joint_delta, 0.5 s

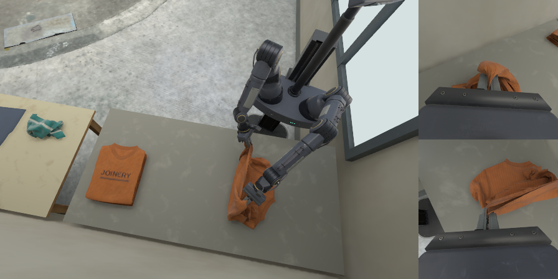R joints -19 33 -33 114 58 38 38, 465 -141 985, 25 52 -82, 97 -15 19, 3. L joints -19 77 -5 45 -36 11 22, 798 -65 990, 76 -30 -57, -36 -93 0, 4. Torso joints 590. Base. Camera 955 -225 2069, -36 -12 -92, -41 91 4

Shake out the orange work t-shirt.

R501501500499500501499498 L501501502497500501498496 B519423500
